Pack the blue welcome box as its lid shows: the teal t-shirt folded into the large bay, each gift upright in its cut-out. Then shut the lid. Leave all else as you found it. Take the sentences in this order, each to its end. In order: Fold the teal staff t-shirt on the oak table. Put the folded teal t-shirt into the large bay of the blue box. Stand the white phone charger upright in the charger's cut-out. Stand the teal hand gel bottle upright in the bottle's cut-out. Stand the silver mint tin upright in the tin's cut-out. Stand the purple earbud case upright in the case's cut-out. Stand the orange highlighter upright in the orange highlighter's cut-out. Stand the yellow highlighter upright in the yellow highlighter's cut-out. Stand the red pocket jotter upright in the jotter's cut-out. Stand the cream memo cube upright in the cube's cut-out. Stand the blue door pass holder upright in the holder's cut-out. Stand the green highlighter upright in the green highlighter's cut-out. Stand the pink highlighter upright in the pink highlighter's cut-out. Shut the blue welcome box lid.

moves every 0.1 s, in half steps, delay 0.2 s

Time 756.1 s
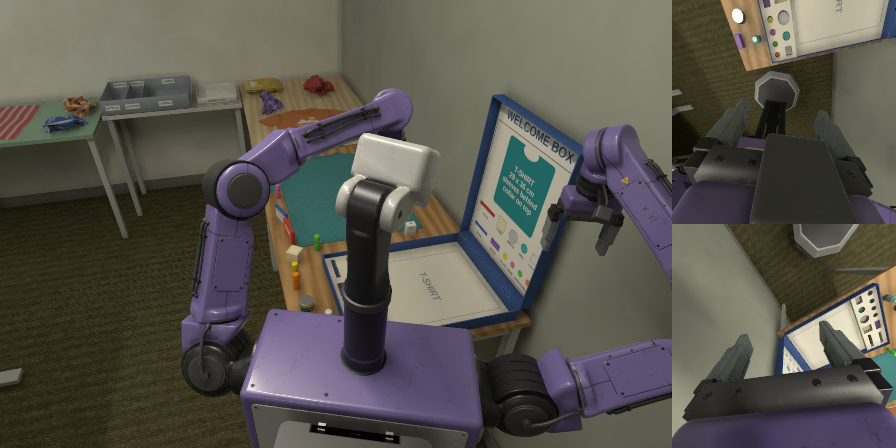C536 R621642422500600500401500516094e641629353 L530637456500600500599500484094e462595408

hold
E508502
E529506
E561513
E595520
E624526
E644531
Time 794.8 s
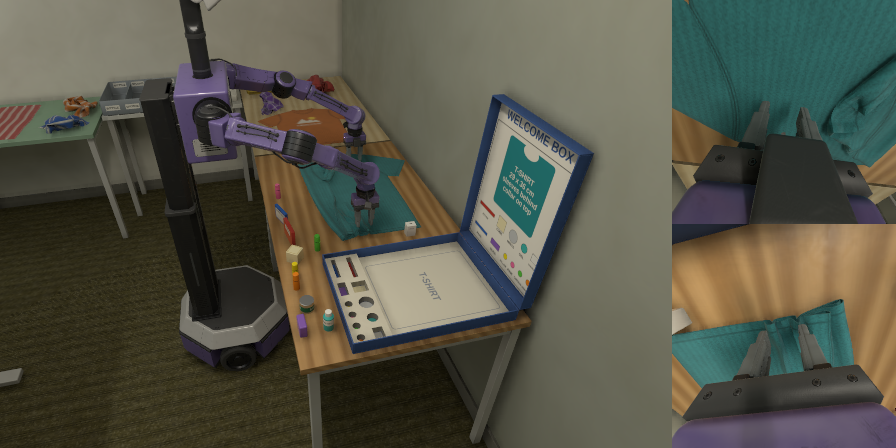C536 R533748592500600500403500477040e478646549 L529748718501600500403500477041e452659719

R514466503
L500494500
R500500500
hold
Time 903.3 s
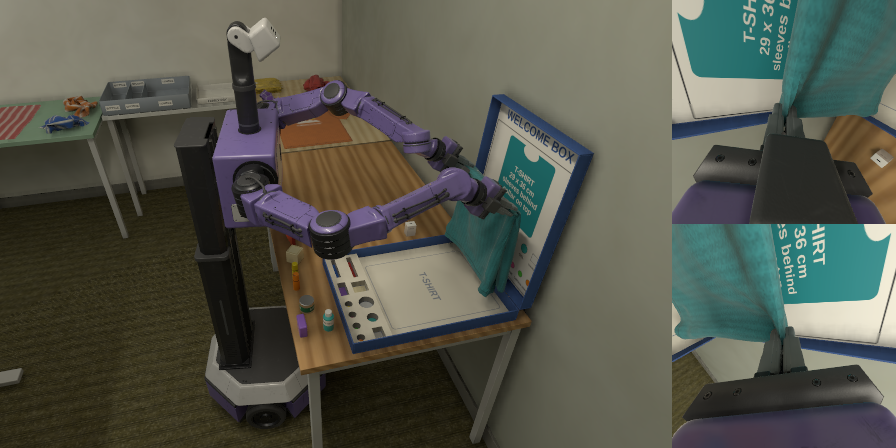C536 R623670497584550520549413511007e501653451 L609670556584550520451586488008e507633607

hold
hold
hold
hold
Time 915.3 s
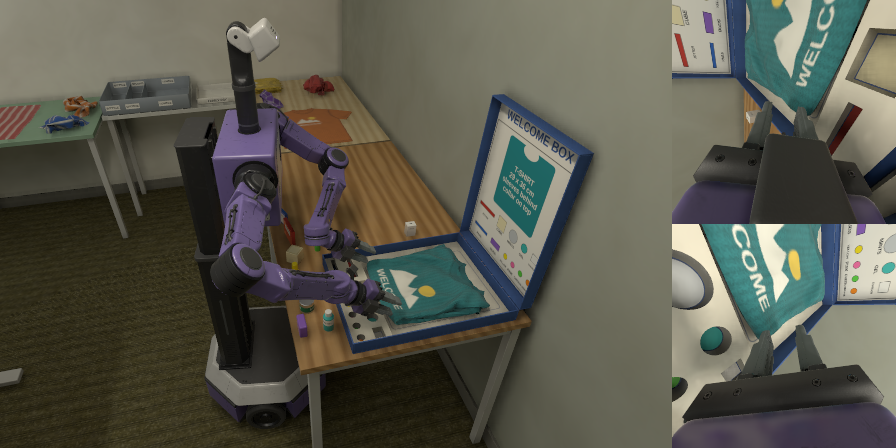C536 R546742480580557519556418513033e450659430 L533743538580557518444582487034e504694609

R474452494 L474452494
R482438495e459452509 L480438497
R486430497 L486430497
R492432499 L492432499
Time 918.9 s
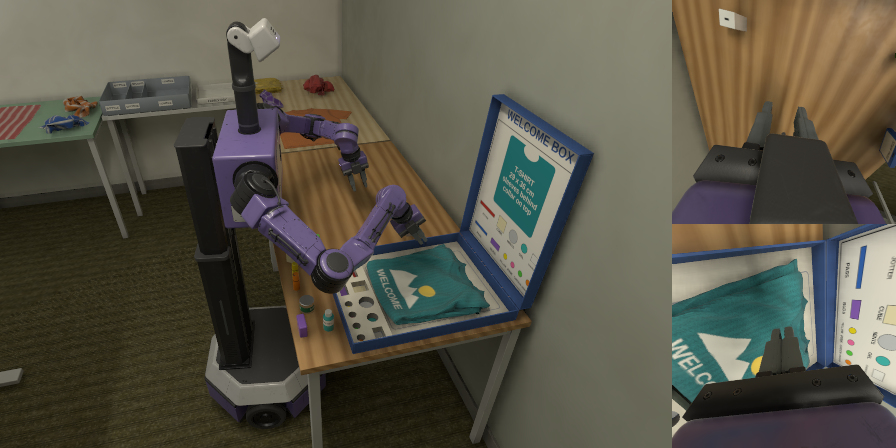C536 R578729542554583512581445519005e504690464 L527718609522598504405522478034e481688680

R548528565500500506500e535510584 L477504583499500514500e432444560
R546528563500500506500e533504582 L477502581497500512500e430432556
R544528559498500506500e527502580 L477504577497500512500e431430546
R539528553498500506500 L479502573497498512500e435434538
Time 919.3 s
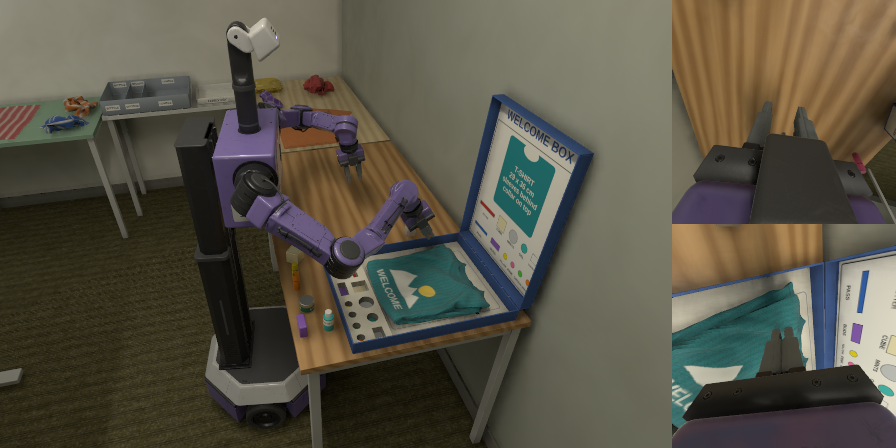C536 R587734554549586512584449519005e511692479 L523719624514599503403514478034e468680690

R533532544500500506500 L479502571497498512500e440436528
R526538534 L482502565497498512500
R519542521 L484502561497500510500
R511544511 L485502553497500508500
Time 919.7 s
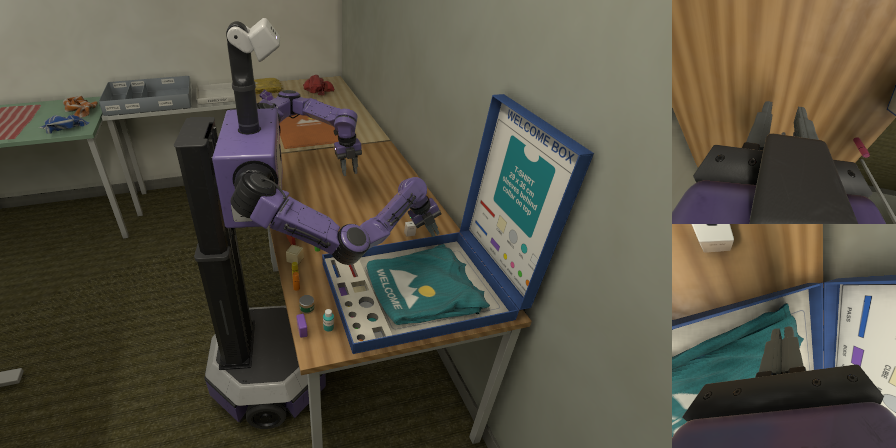C536 R593740563546588511586453520005e514692492 L519719637506600502403507477034e456668696

R506544504 L487502547499500508500
R504540502 L488500539500500506500
R500536500500500500500 L492500534500500506500
R500522498 L495500522
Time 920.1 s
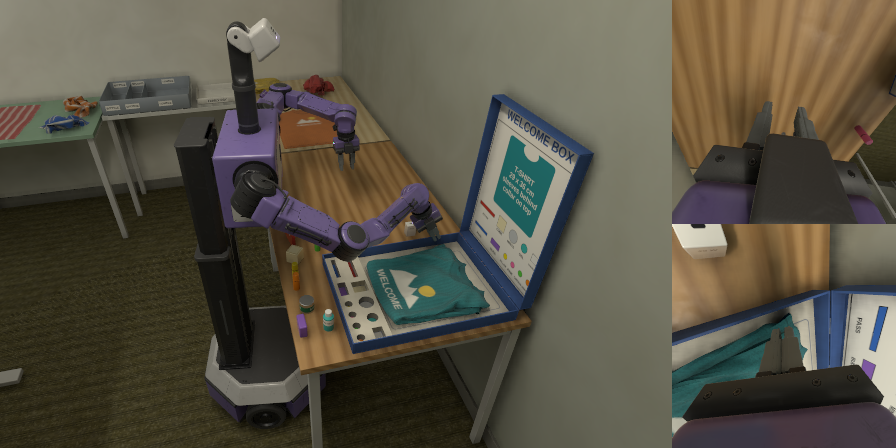C536 R594747564546588511586453520005e513694496 L516720646502600500403502477034e450664697

R500510500
R500502500
hold
hold
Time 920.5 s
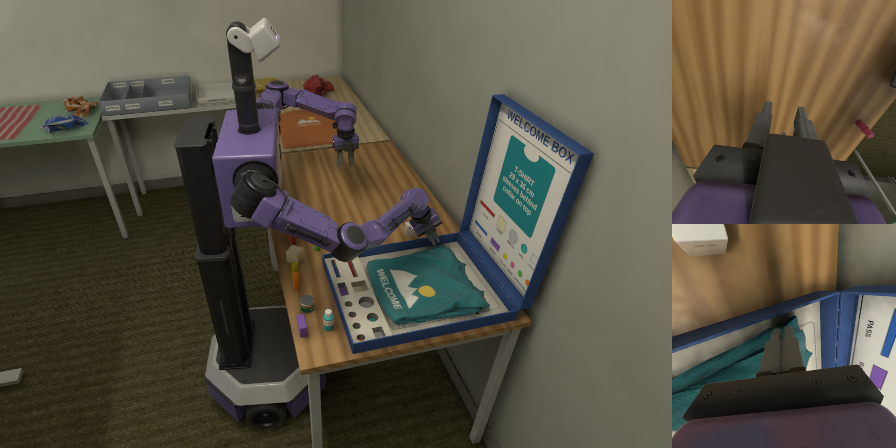C536 R595750564546588511586453520005e513695497 L516720649500600500403500477034e448662698

R506508500
R512516503
R512524503
R506524502
R502524500
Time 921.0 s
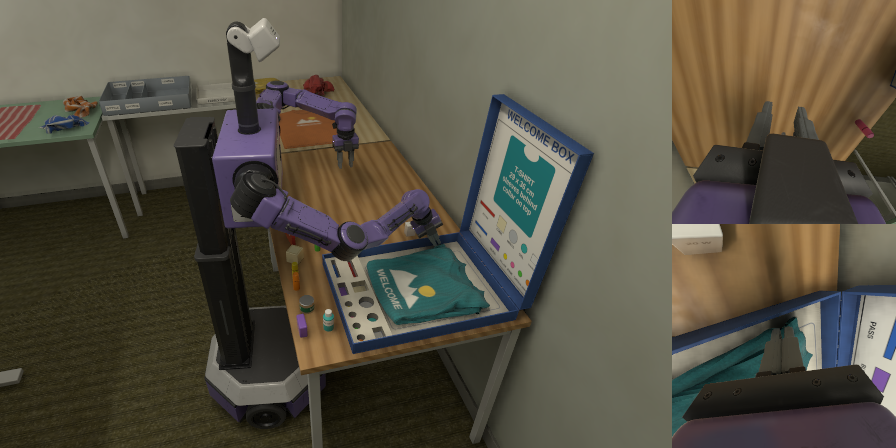C536 R596753565546588511586453520005e513696499 L516720649500600500403500477034e448662698

R500520500
R500516500
R500510500
R500506500
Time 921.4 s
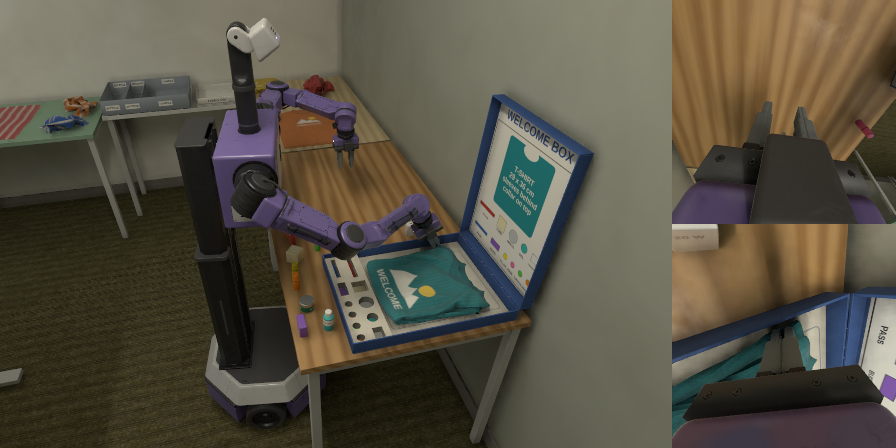C536 R596757565546588511586453520005e512697500 L516720649500600500403500477034e448662698

hold
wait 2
R500504500
R500506500
R500510500
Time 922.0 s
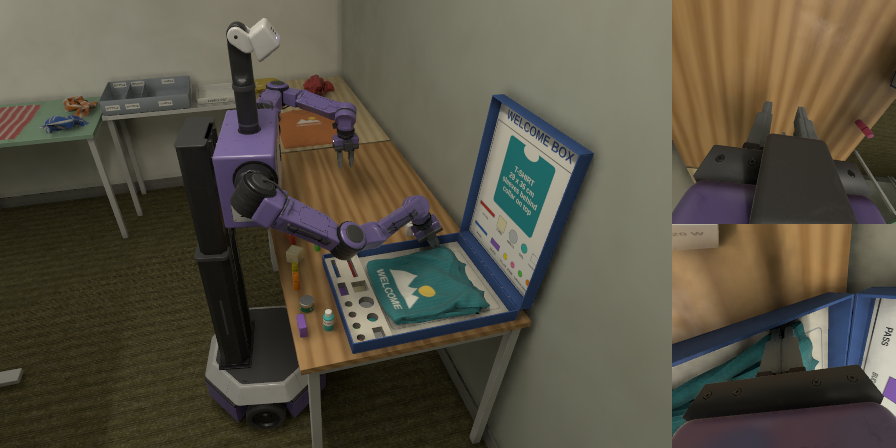C536 R596757565546588511586453520005e512697500 L516720649500600500403500477034e448662698

R500510498
R500508498500500500497
hold
R500502500500500500507
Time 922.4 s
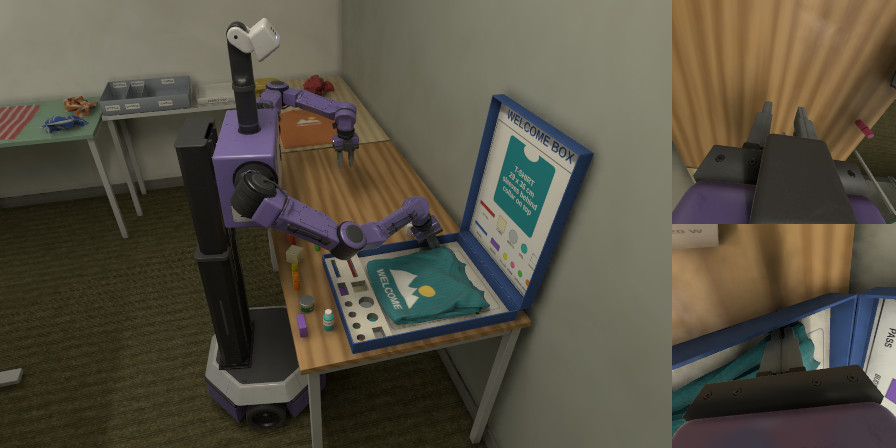C536 R596759565546588511586453520002e512697501 L516720649500600500403500477034e448662698

hold
L500500500
hold
hold
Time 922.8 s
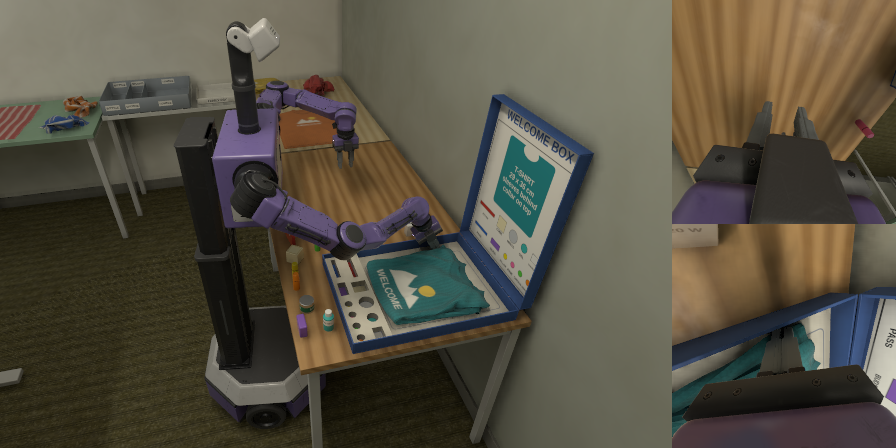C536 R596759565546588511586453520004e512697501 L516720649500600500403500477034e448662698

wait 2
R500506498
R500506496
R501506492
R501506488
R503506484
R503506482
R505506480e494508494
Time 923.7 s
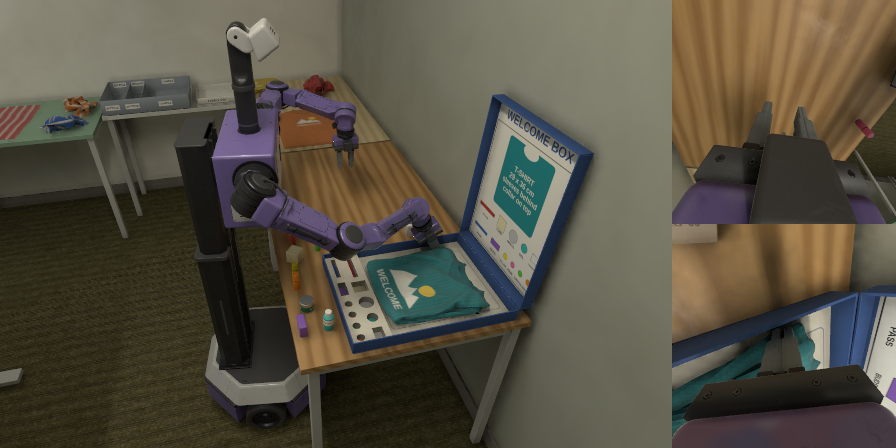C536 R597759564546588511586452520004e512697500 L516720649500600500403500477034e448662698

R505506480
R505506478
R503506478
R503506480
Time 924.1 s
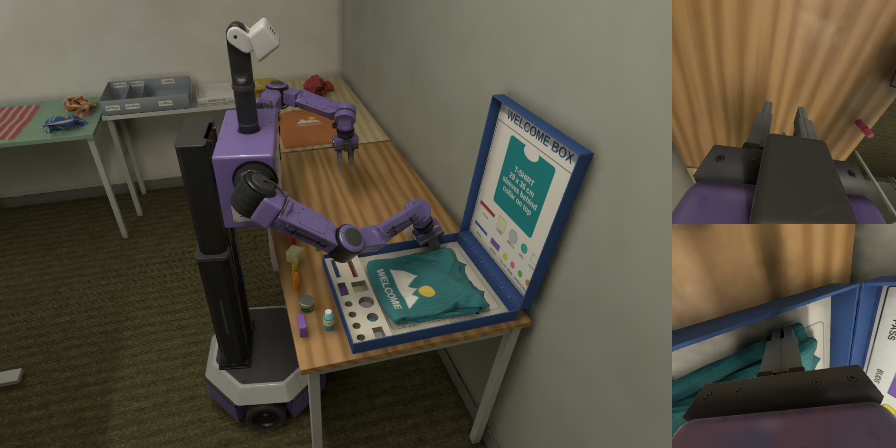C536 R597759561546588511586453520004e511698498 L515720649500600500403500477034e448662698

R503506484
R503506486
hold
hold
